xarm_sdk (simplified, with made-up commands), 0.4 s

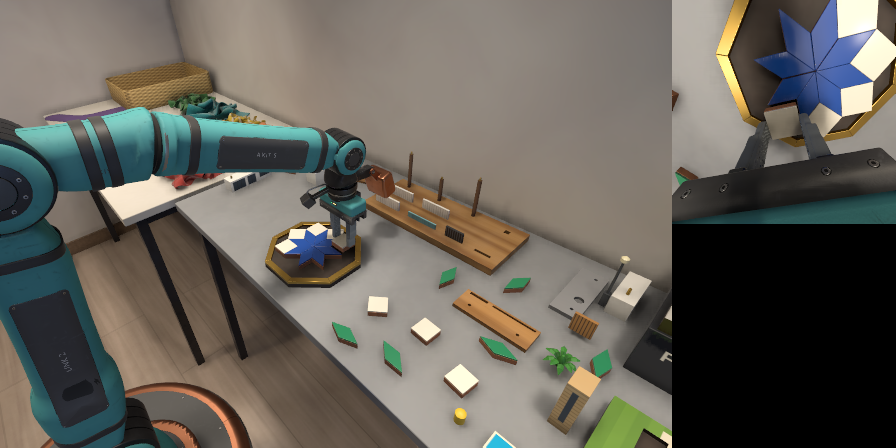R 634 186 59, -1 0 -100, -36 93 1, 40. Base. Camera 387 -508 637, 25 77 -59, 94 -35 -5
arm.set_servo_cartesian([634.1, 185.6, 58.7, 179.6, -0.2, -159.1])
arm.set_gripper_position(313)
base.move(0.0, 0.0, 0.0)

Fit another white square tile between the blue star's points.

arm.set_servo_cartesian([633.3, 187.1, 49.5, 179.7, -0.2, -159.1])
arm.set_gripper_position(283)
base.move(0.0, -0.1, 0.0)
